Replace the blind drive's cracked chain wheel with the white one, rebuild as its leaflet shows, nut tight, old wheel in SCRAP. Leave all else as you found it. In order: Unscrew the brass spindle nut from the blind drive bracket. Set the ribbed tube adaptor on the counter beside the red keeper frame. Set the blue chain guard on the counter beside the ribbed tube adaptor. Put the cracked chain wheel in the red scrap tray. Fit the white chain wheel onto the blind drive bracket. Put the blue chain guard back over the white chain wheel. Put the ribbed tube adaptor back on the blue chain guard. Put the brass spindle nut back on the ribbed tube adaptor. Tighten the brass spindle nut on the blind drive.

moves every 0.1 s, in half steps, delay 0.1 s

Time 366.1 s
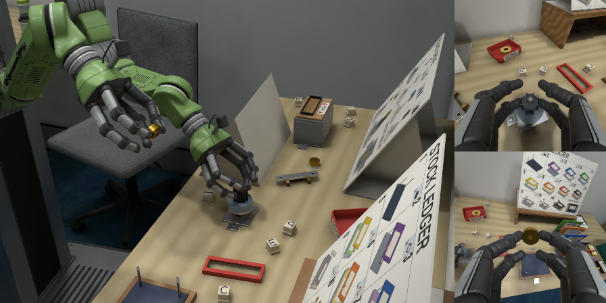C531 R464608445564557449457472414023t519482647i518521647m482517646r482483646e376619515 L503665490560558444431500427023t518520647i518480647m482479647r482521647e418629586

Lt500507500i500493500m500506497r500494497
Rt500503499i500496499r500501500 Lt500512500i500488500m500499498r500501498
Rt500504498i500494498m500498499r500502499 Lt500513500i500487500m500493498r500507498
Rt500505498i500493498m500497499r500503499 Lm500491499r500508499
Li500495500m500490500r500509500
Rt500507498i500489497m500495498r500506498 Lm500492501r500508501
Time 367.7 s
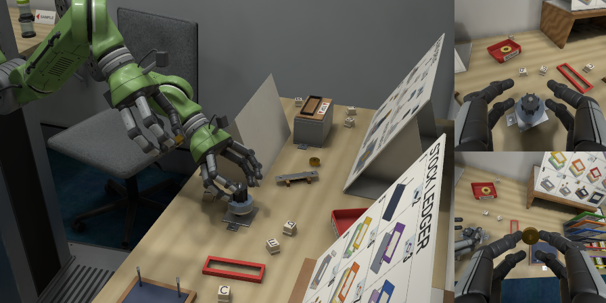C531 R472621458547579460473469409022t519482647i518520647m482516646r482484646e386612513 L503665490560558444431500427054t518535647i518465647m482465646r482535646e418630587

R533546553516488532500m500501500 L449470534
R534544555516488532500t500502499m500501500 L424476536
R536546554516486532500 L405486537i500499500
R538544554517486530500t500503499i500496498 L400494542
R537546552519486529500t500506498i500492497m500496498r500504499 L406500554
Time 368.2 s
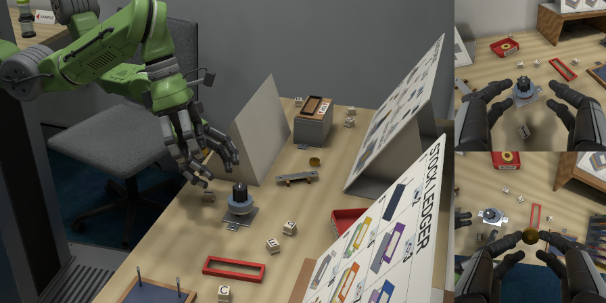C531 R481634472523594475493476403023t519481647i518520647m482517646r482483646e401604511 L486659499560558444431500427059t518538647i518463647m482462646r482537646e405635599

R535548553519486529500t500508498i500489497m500493498r500507498 L416502570
R535548553519484529500t500509497i500488496m500492497r500509497 L431502585
R535546553520484528500r500506498 L447502596
R532542545518488523500t500506498i500491497m500499500r500500501 L463500589
R527540534515492515500t500505498i500493498m500503502r500496502 L477500570
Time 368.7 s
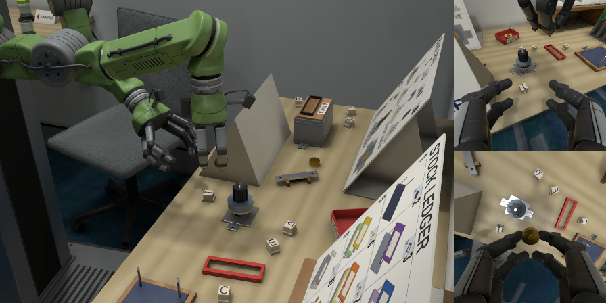C531 R490647486498600493510494401021t519482647i518520647m482509643r482491643e419596510 L467660519559558444431500427059t518538647i518462647m482462646r482537646e391637622

R520540522510494509500t500504499i500494499m500505502r500495502 L488500544
R515542509t500503499i500495499m500505502r500496501
R507532501i500496499m500504501r500496501 L497498503
R502514499m500503501
Rt500503499
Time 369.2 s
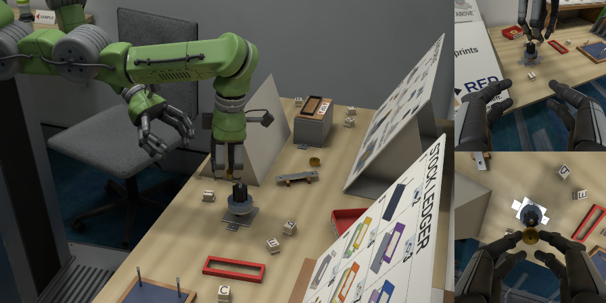C531 R495657490491600499514500401022t519482647i518520647m482515646r482485646e425596509 L465660526559558444431500427059t518538647i518462647m482462646r482537646e388637626

Ri500496499m500502500r500498500
R498498501499500498500t500502499i500497499
Rm500501500
Rt500503499i500496499
Rt500506498i500491497m500495499r500505499
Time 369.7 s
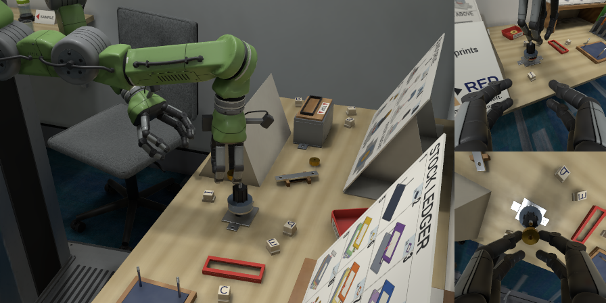C531 R495657490492600499514500401023t519482647i518521647m482517646r482483646e425597509 L465660526560558444431500427059t518538647i518462647m482462646r482537646e388637626

Rt500509497i500488496m500492497r500509497 L498500501
Ri500488496m500492497
Rt500507498i500490497m500497499r500503499
Rt500505498i500492497m500502501r500498501 L498500501
R497498499t500504499i500493498m500504502r500495502
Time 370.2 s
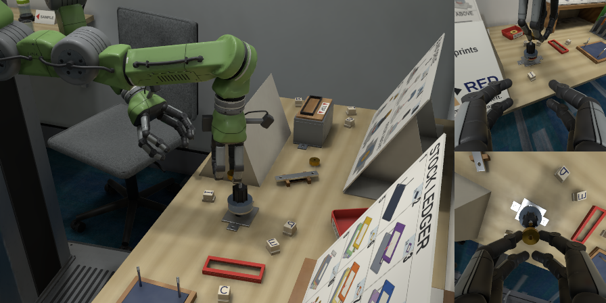C531 R495657490492600499514500401021t519482647i518520647m482510644r482490644e425597509 L465660526560558444431500427059t518538647i518462647m482462646r482537646e388637626

Rt500503499i500495499m500505502r500495502
Rr500496501 L498500501
Ri500496499m500503501r500497501
R499498503t500503499m500503501
R510504502i500496499r500498501
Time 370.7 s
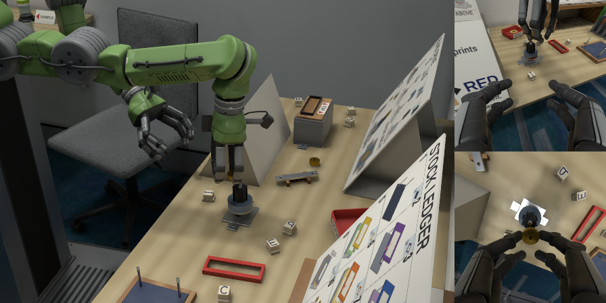C531 R495657490492600499514500401022t519482647i518520647m482516646r482484646e425597509 L465660526560558444431500427059t518538647i518462647m482462646r482537646e388637627

R519510503499500503500t500502499
R514514503i500497499
R505514502
R500514500i500496499
R498510501t500505499i500494498m500498499r500502499
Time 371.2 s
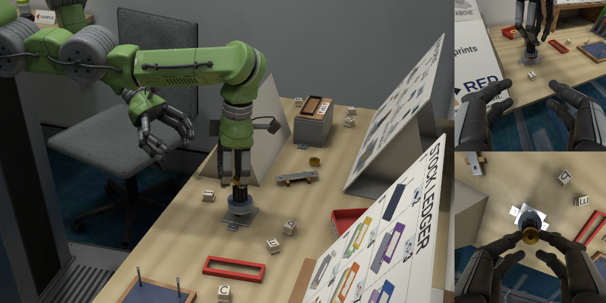C531 R498661491490600498514500401023t519481647i518520647m482517646r482483646e428596509 L465660526559558444431500427059t518538647i518462647m482462646r482537646e388637627

Ri500493498m500496499r500503499
Rt500506499i500493498r500504499
Rt500505498i500494498m500498499r500502499
Ri500495499m500501500r500499500
R498500501499506498500t500503499i500496499m500503501
R498500505501532497500i500497499r500497501
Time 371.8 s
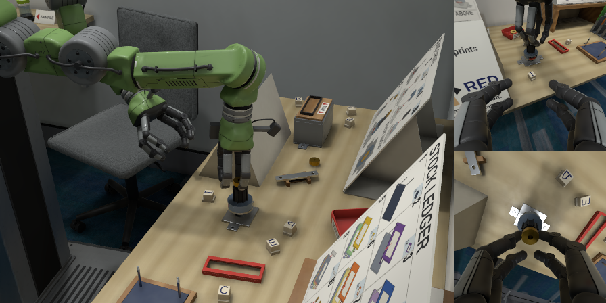C531 R498662491491600498513500401022t519482647i518520647m482514645r482486645e428597509 L465660526560558444431500427059t518538647i518462647m482462646r482537646e388637627

R498500510500560496500
R499500513500586494500
R502500514498604494500t500503499m500501500
R505500513498614496500i500497499r500499500
R508500514497616497500m500501500
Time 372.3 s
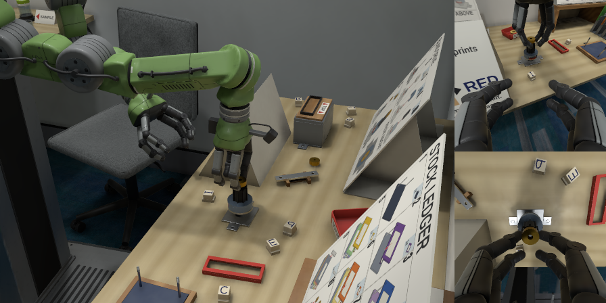C531 R499662493496600502447500415023t519481647i518520647m482516646r482483646e426603509 L465660526560558444431500427059t518538647i518462647m482462646r482537646e388637626

R511500511497614497500
R512500508495614498500t500505498i500495499m500498499r500502499
R515500505495614498500t500506498i500493498m500496499r500504499
R513500501496616500500t500507498m500495499r500505499
R514498496497616499500t500508498i500491498m500495499r500505499
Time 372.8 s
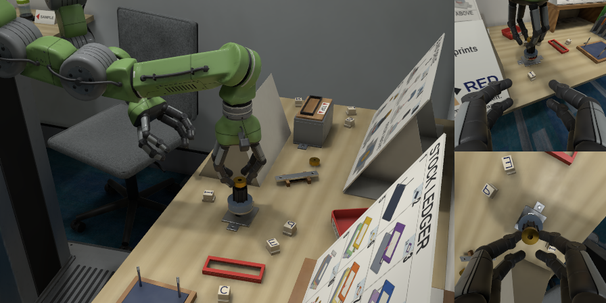C531 R503662496500600501400500503022t518482647i518520647m482515645r482485645e428606511 L465660526560558444431500427059t518538647i518462647m482462646r482537646e388637626

R513498495500614500500t500507498i499492498m500498499r500502499
R511498491500614500500t500506498i499494498m500501500r500499500
R508500488500614500500t500504499i499495499m500503501r500497501
R505498487500614500500i499496499m500504501r500496501
R503498486500614500500i499497499r500497501
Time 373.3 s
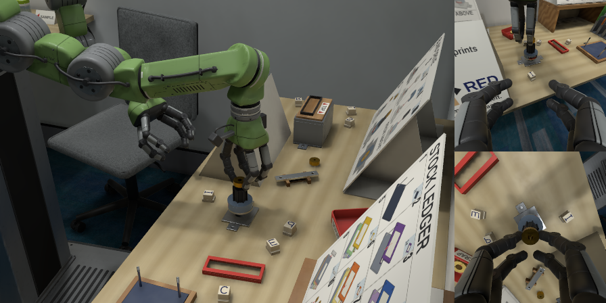C531 R506662493500600500453500588022t518482647i518520647m482513645r482486645e431606509 L465660526560558444431500427059t518538647i518462647m482462646r482537646e388637627

R500500485500616500500t501504499i499497499m500503501
R496500484500616500500t500503499i499497500r500498501
R492498486499614498500i499498500
R490498487500614500500t500503499i499498499
R486500488500614500500i499498499m500501500
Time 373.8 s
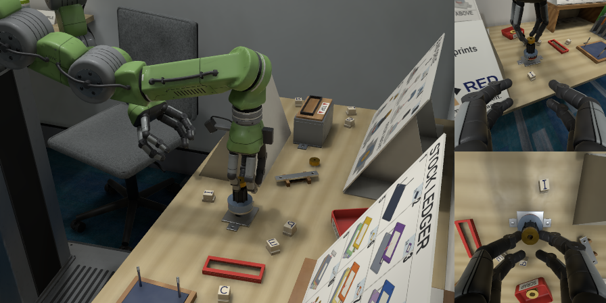C531 R506662489500600500552500585023t518481647i518520647m482517646r482483646e431607507 L465660526560558444431500427059t518538647i518462647m482462646r482537646e388637627

R485500491500614500500i499498499r500499500
R482498494500614500500i499498500
R481498497500614500500i499498500
R481498501500616500500i499497500
R483500505500610500500i499497499
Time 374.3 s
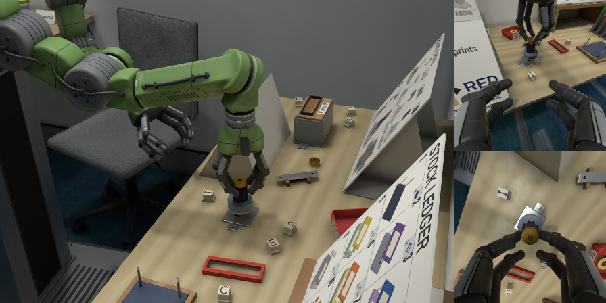C531 R502662486500600500600500498023t518481647i518520647m482517646r482482646e428612506 L465660526560558444431500427059t518538647i518462647m482462646r482537646e388637627

R485500506500594500500i499497499
R490498506498574501500t500502499i499498499
R493498505499546503500t500501500i500499500
R497500503500520500500t500499500i500501500m500501500r500499500
R498500501500506500500t500499500i500502500m500502500r500498500
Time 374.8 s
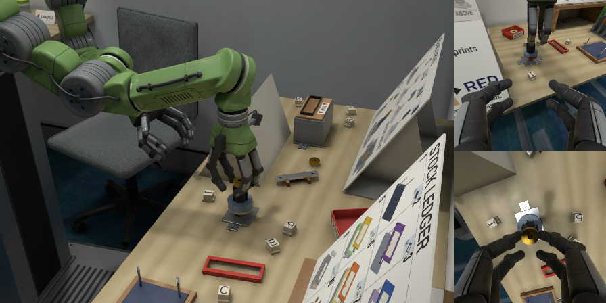C531 R499662488500600500577500436024t518480648i518520647m482517646r482482646e426614507 L465660526560558444431500427059t518538647i518462647m482462646r482537646e388637626

Rt500498500i500503500m500503500r500497500
Rt500498500i500503500m500503500r500497500
Rt500494499i500506500m500506500r500494500
Ri500504500m500506500
Rt500497499r500496500
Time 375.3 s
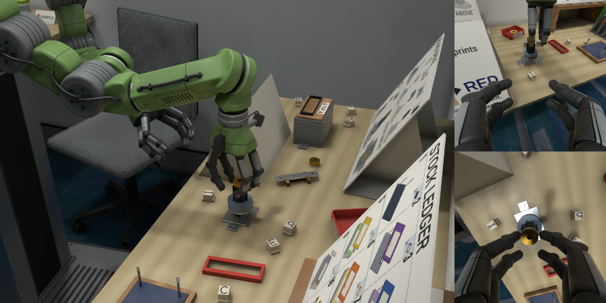C531 R499663488500600500576500435034t518475647i518525647m482523646r482477646e426614507 L465660526560558444431500427059t518538647i518462647m482462646r482537646e388637627

R501498502500484500500
R504498500500454500500
R508498499500426500500
R512498502502404499500
R513496505502390499500
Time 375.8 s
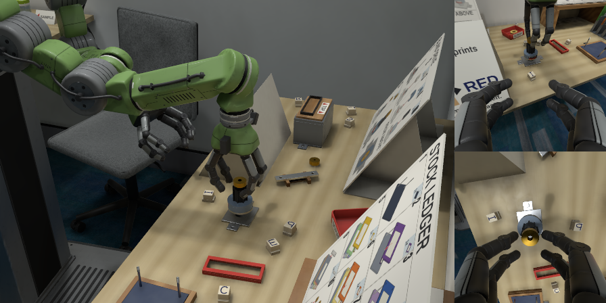C531 R501663487499600500595500469037t518473646i518527647m482526646r482474646e428612507 L465660526560558444431500427059t518538647i518462647m482462646r482537646e388637627

R511496511500386500500i500499499
R505498513499386498500
R501498513500386500500 L498498501
R496498510500386500500
R495496509500386500500
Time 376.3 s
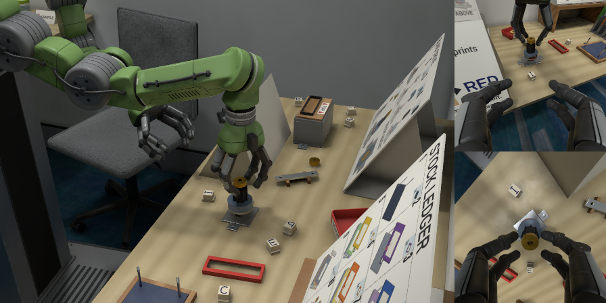C531 R503662490499600500575501566036t518473646i518525646m482526646r482474646e429610508 L465660526560558444431500427059t518538647i518462647m482462646r482537646e388637626

R492498508500386500500
R495498504500386500500
R494500502500386500500t500505500i500496500m500496500r500504500
R496498502500386500500
R498498501500386500500t500505500i500496500m500496500r500504500
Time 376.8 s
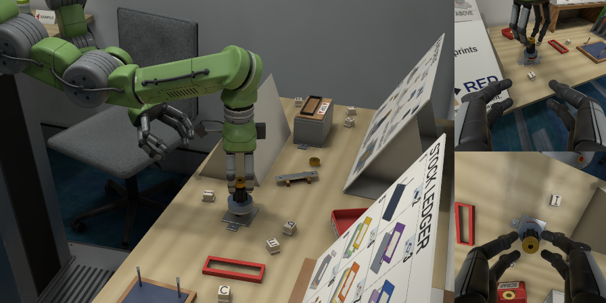C531 R502662491500600500480500598031t518476646i518524646m482524646r482476646e427609509 L465660526560558444431500427059t518538647i518462647m482462646r482537646e388637626

R498498501500386500500t500504500i500496500m500496500r500504500
R498498501500386500500t500504500i500496500m500496500r500504500
R498498501500386500500t500503499i500496499m500495499r500505499
R496498502500386500500t500501500i500500501m500499500r500501500
R496498500500386500500t500502500i500498500m500498500r500502500
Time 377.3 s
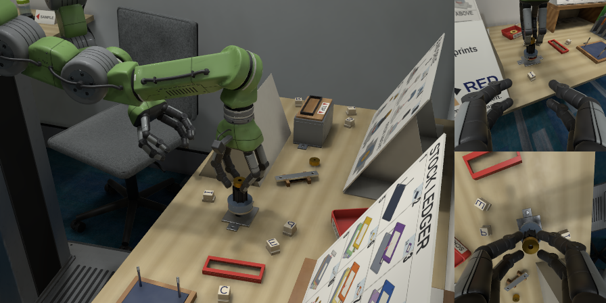C531 R502662491500600500405500532020t518482646i518518646m482518646r482482646e427606509 L465660526560558444431500427059t518538647i518462647m482462646r482537646e388637626

R498498501500386500500t500506499i500492498m500492498r500508498
R498498501500386500500t500499500i500499500m500500501r500500501
R498498501500386500500i500502501m500502501
R498498501500386500500r500496501
R498498501500386500500t500504500i500496500m500496500r500505500
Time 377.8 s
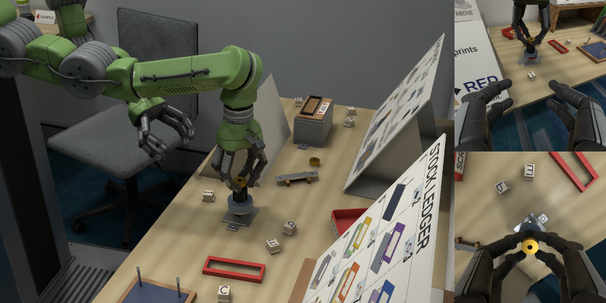C531 R502662491500600500424500435018t518482646i518517646m482517646r482483647e427603509 L465660526560558444431500427059t518538647i518462647m482462646r482537646e388637626

R496498502502386499500t500504501i500495500r500505500
R498496501502394499500t500504500i500495500m500495500r500505500
R497496499500406500500t500504500i500495500m500495500r500505500
R498498501500432500500t500505500i500495500m500495500r500505500
Ri500495500m500495500r500505500
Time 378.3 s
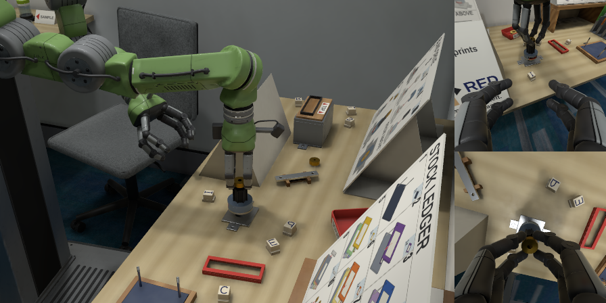C531 R502662491500600500508500400007t518488646i518511647m482511647r482490647e427600509 L465660526560558444431500427059t518538647i518462647m482462646r482537646e388637626

R498498501500514500500t500498500i500495500m500495500r500503500
R497500499500560500500t500501499i500498499m500498499r500503499
R497500499500592500500t500506498i500492496m500492496r500509496
R498498501500608500500t500512496i500488493m500487493r500514493
R498498501500614500500t500511495i500487493m500485492r500515492
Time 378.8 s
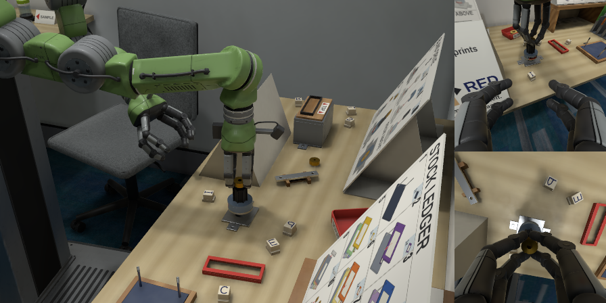C531 R502662491500600500469500405000t518491646i518505645m482507646r482494646e427602509 L465660526560558444431500427059t518538647i518462647m482462646r482537646e388637626

R498496501497614499500t500510495i500487493r500514493
R498494501497614499500t500509496i500488495
R498496501500614500500i500489495
R499496498500614500500
R499496498500616500500
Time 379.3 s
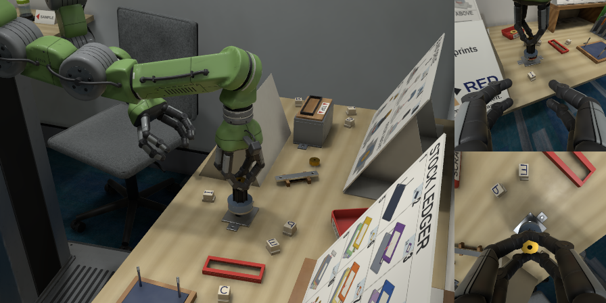C531 R502663491500600500402500479000t519495645i518502644m482504644r482497645e427606509 L465660526560558444431500427059t518538647i518462647m482462646r482537646e388637626

R499496498498616501500
R499496498498614501500
R499496498500614500500m500488494
R497496499499614498500
R497496499500614500500
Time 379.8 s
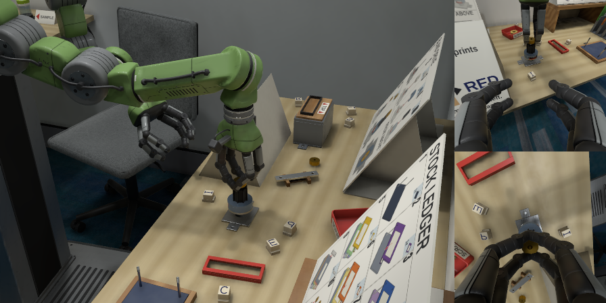C531 R502663491500600500433500574000t519495645i518503645m482505645r482498644e427609509 L465660526559558444431500427059t518538647i518462647m482462646r482537646e388637626

R497496499500614500500
R497496499500614500500
R497496499498614501500
R497496499500616500500
R497496499500616500500
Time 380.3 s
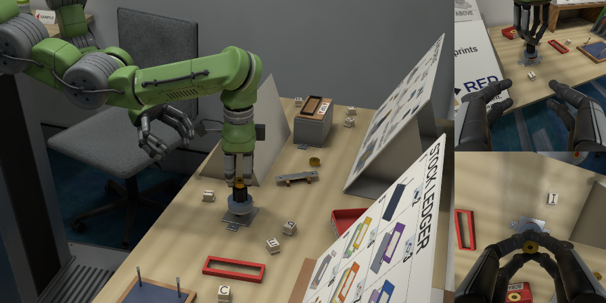C531 R502663491500600500530500595000t519495645i518502645m482505645r482498644e428611509 L465660526559558444431500427059t518538647i518462647m482462646r482537646e388637626

R497496499500614500500t499508496i500488494m500486494r500512494
R497496499500614500500
R497496499500614500500
R496496500500614500500
R496496500498614501500t499509496m500485493
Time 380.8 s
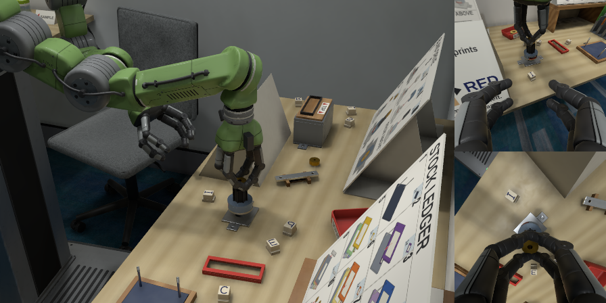C531 R502663491500600500598500522000t519495645i518502645m482505646r482498645e428612508 L465660526560558444431500427059t518538647i518462647m482462646r482537646e388637626

R497498499500616500500
R497498499500612500500
R496498500500608500500r500513493
R496498500500586500500t499508496i500490494m500487493r500511494
R496498500500550500500t499500499i500499498m500497497r500502498
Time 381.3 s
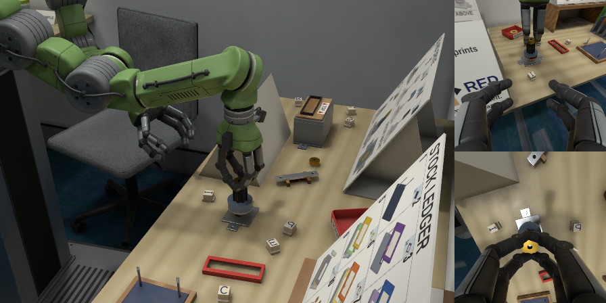C531 R502663491500600500571500430000t519495646i518502645m482504646r482498645e428613508 L465660526560558444431500427059t518538647i518462647m482462646r482537646e388637627

R496498500500520500500t499491500i500511501m500509500r500490500
Rt499488501i500515502m500514501r500485501
Rt499488501i500516502m500514502r500484502
R496498502i500513502m500508502r500489502
Rt500498501i500504501m500503501r500496501
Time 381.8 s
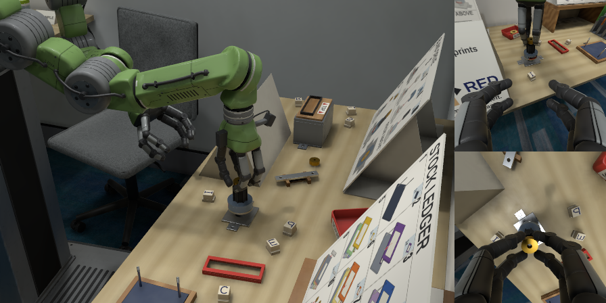C531 R502662491500600500560500420019t518482646i518517646m482517646r482483646e428613508 L465660526560558444431500427059t518538647i518462647m482462646r482537646e388637626

Rt500501500r500500501
Ri500498500r500501500
R499500503
hold
hold
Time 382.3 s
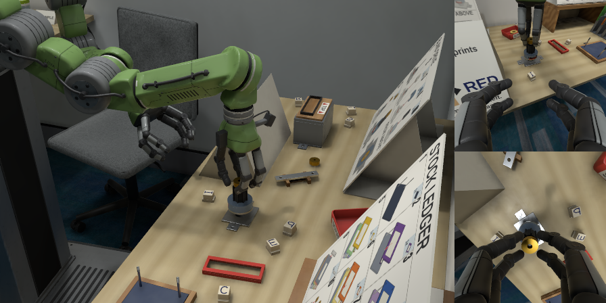C531 R502663491500600500560500420021t518482646i518519647m482519647r482482647e428613508 L465660526559558444431500427059t518538647i518462647m482462646r482537646e388637626

R498498501
hold
R498498501500498500500
R498498501500478500500
R498498501499454498500
R496498502499424498500
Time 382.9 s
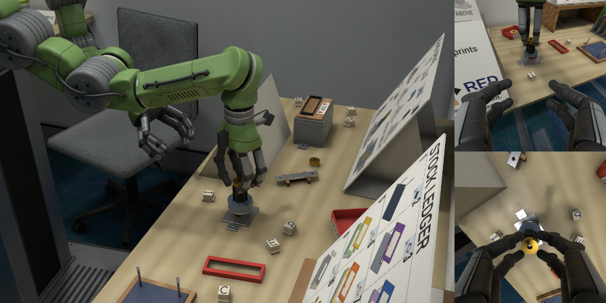C531 R502663491500600500572500431020t518482646i518519647m482519647r482482647e428613508 L465660526560558444431500427059t518538647i518462647m482462646r482537646e388637626

R498496501500400500500
R498498501500388500500
R498498501500386500500
R496498502500386500500
R498496501500386500500
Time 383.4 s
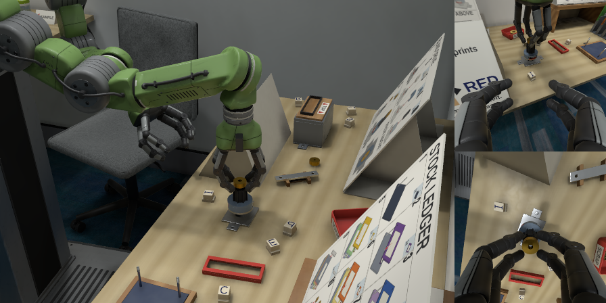C531 R502662491500600500598500521020t518482646i518519647m482519647r482482647e428612509 L465660526559558444431500427059t518538647i518462647m482462646r482537646e388637626

R498500501500386500500
R498498501500386500500
R498498501500386500500
R498498501500386500500
R498498501500386500500
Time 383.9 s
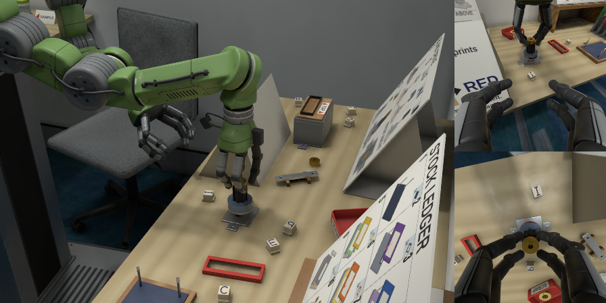C531 R502663491500600500531500595020t518482646i518519647m482519647r482482647e428610508 L465660526560558444431500427059t518538647i518462647m482462646r482537646e388637626

R498498501500386500500
R498498501500386500500
R498498501500386500500
R498496501500386500500
R496498502500386500500
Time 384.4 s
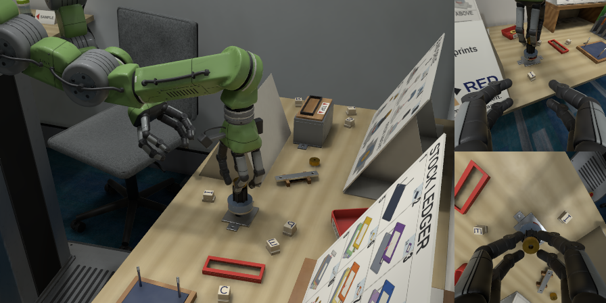C531 R502662491500600500433500575020t518482646i518519647m482519647r482482647e428608508 L465660526560558444431500427059t518538647i518462647m482462646r482537646e388637626

R496498502499386498500
R498498501499386498500
R498498501500386500500
R498498501500386500500
R498498501500386500500
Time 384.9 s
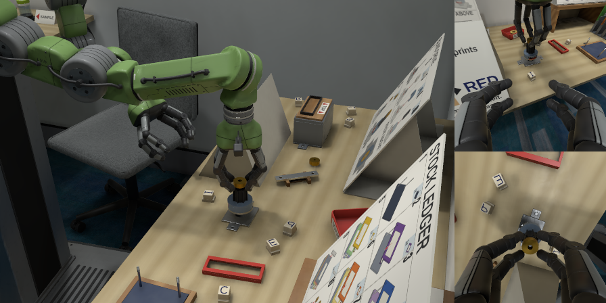C531 R502662491500600500402500480020t518482646i518519647m482519647r482482647e427606509 L465660526560558444431500427059t518538647i518462647m482462646r482537646e388637626

R498498501500386500500
R498498501500386500500
R498498501500386500500t500502500i500497500m500497500r500503500
R498498501500386500500t500504500i500494500m500494500r500505500
R496498502502388499500t500504500r500505500
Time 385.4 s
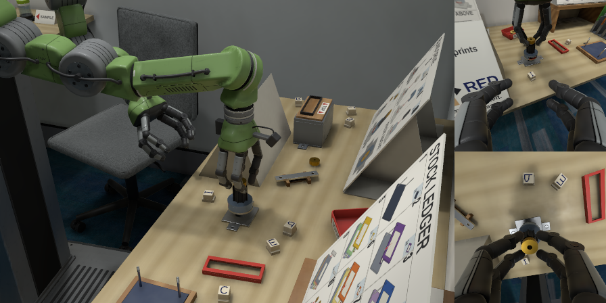C531 R502662491500600500468499405016t518484646i518516647m482516647r482484647e427602509 L465660526560558444431500427059t518538647i518462647m482462646r482537646e388637626

R498498501502404499500t500504501i500494500m500494500r500505500
R497498499500428500500t500504501i500494500m500494500r500505500
R498496501500462500500t500505500i500494500m500494500r500505500
R496498502500496500500t500501500i500494500m500494500r500506500
R498498501500540500500t500500499i500495499m500498499r500506499
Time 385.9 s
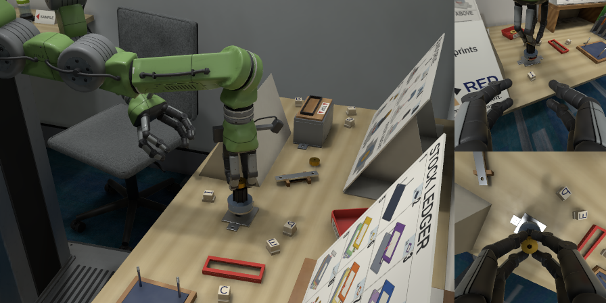C531 R502662491500600500519500402003t518489647i518508647m482509648r482490647e427601509 L465660526560558444431500427059t518538647i518462647m482462646r482537646e388637626

R498500501500578500500t500505498i500495498m500495497r500504498
R498500501500602500500t500510497i500490495m500489495r500509495
R498498501500612500500t500513495i500486492m500484492r500514492
R498496501498614501500i500485492m500483492r500515493
R498496501497614499500t500510495
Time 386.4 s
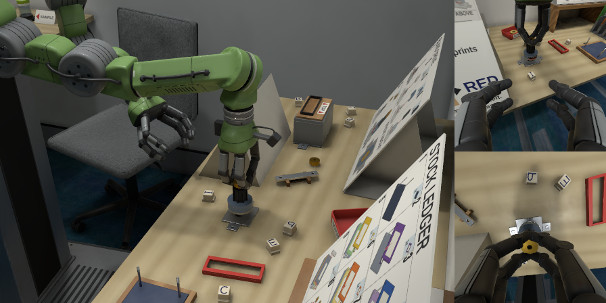C531 R502663491499600500437500423000t519495645i518502645m482503645r482496645e427604509 L465660526559558444431500427059t518538647i518462647m482462646r482537646e388637626

R500494500499614498500
R500494500499614498500
R500496500500616500500
R499496498500616500500
R499496498500614500500
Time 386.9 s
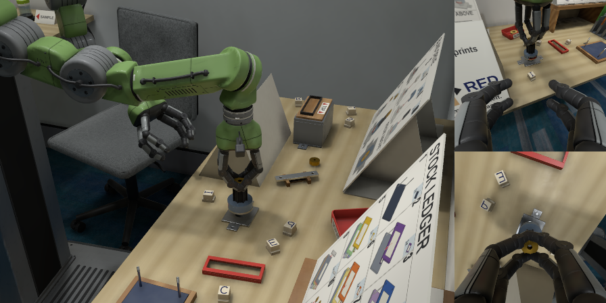C531 R502663491500600501401500516000t519496645i518502645m482503645r482497645e427607509 L465660526560558444431500427059t518538647i518462647m482462646r482537646e388637626

R499496498498614501500
R499496498498614501500
R499496498498616501500
R499496498500616500500
R499496498499614498500
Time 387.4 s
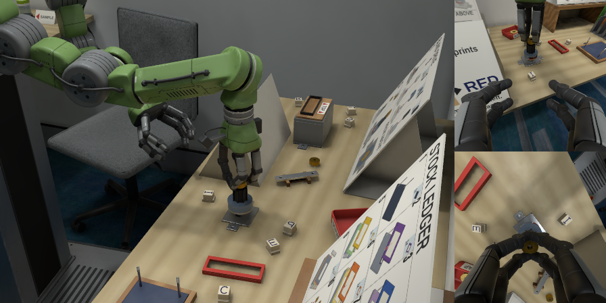C531 R502663491500600500464500593000t519496645i518502645m482504645r482497645e428609509 L465660526560558444431500427059t518538647i518462647m482462646r482537646e388637626

R498496496500614500500
R497496497498614501500
R497496497498614501500
R497496499500614500500
R497496499500614500500
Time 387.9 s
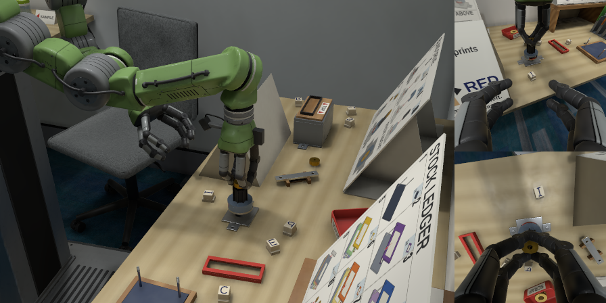C531 R502663491500600500563500578000t519496645i518502645m482504645r482497645e428611509 L465660526559558444431500427059t518538647i518462647m482462646r482537646e388637626

R497496497500614500500
R497496497500616500500
R497496499500616500500
R497496499498614501500
R497496499498614501500
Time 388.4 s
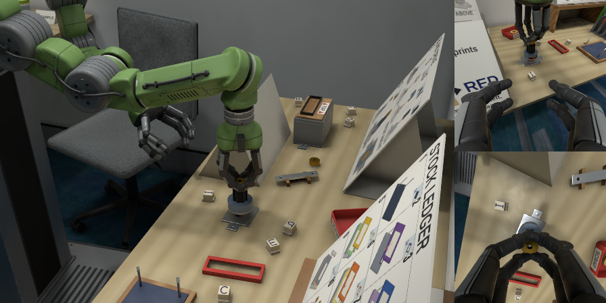C531 R502663491500600500599500485000t519496645i518502645m482503645r482497645e428612508 L465660526559558444431500427059t518538647i518462647m482462646r482537646e388637627

R497496499500610500500
R496496500499602498500m500486493
R496496500499566498500
R496496500500526500500
hold
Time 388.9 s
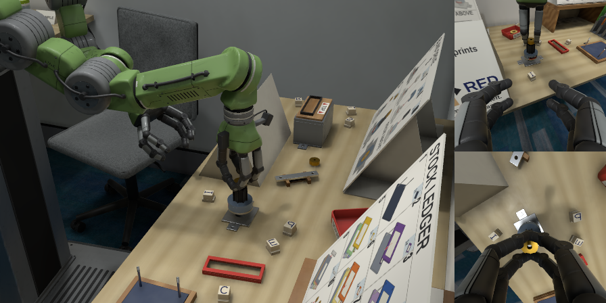C531 R502663491500600500566500425000t519496645i518502645m482503645r482497645e428613508 L465660526559558444431500427059t518538647i518462647m482462646r482537646e388637627

hold
R496496500500502500500t499507497i500489495m500488494r500510495
R497496499500506500500t499500499i500499498m500497497r500501498
Rt499490501i500511501m500510501r500490501
R496496502t499487502i500516502m500515502r500486502
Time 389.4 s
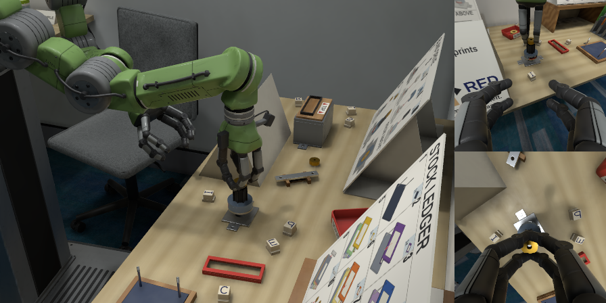C531 R502663491499600500564500423000t519493645i518503644m482505645r482495645e428613508 L465660526559558444431500427059t518538647i518462647m482462646r482537646e388637627

Rt499487502i500517503m500515502r500485502
R496500502500500500500t500493501i500512502m500508501r500489501
R498500501t500498500i500504500r500497500
R498500501500492500500t500501500i500500499
R498498501500456500500i500498500
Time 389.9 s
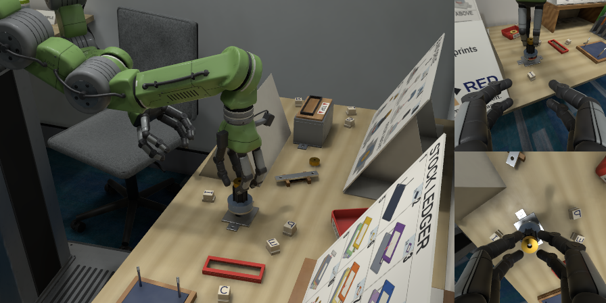C531 R502663491500600500565500424022t519481647i518519647m482518647r482481647e428612508 L465660526559558444431500427059t518538647i518462647m482462646r482537646e388637626

R498498501500416500500i500499500r500501500
R498498501500392500500
R498498501500386500500
R496498502500386500500
R498498501502386499500
